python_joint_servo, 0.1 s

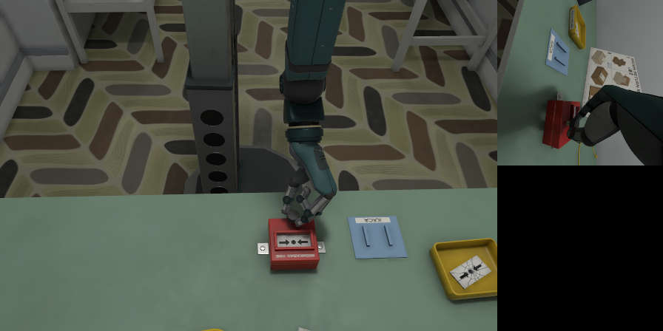R joints 84 76 109 -54 -51, 93 -500 73, -43 -40 -81, 69 -72 -1, 8, tips 15 29 124, 15 60 126, 6 44 63. Torso joints 936. Base. Camera 15 -859 701, -1 60 -80, 100 3 1
arm.servo_j([1.472, 1.318, 1.910, -0.950, -0.883])
arm.gripper.move(0.008)
arm.move_thumb(0.015, 0.029, 0.124)
arm.move_index(0.015, 0.060, 0.126)
arm.move_middle(0.006, 0.044, 0.063)
torso.move(0.936)
base.move(0.000, 0.000, 0.000)

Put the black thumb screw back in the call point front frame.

arm.servo_j([1.472, 1.326, 1.904, -0.951, -0.884])
arm.gripper.move(0.000)
arm.move_thumb(0.016, 0.041, 0.122)
arm.move_index(0.017, 0.050, 0.123)
